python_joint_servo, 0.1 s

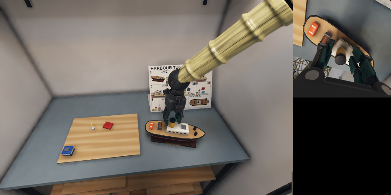R joints 147 24 20 129 -54 -38 49, 563 -186 140, -1 0 -100, 8 -100 0, 52. Torso joints 603. Camera 134 -10 661, 76 -8 -65, -11 -99 0
arm.servo_j([2.573, 0.411, 0.345, 2.253, -0.947, -0.664, 0.853])
arm.gripper.move(0.052)
torso.move(0.603)

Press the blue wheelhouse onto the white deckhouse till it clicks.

arm.servo_j([2.573, 0.409, 0.345, 2.253, -0.947, -0.663, 0.854])
arm.gripper.move(0.056)
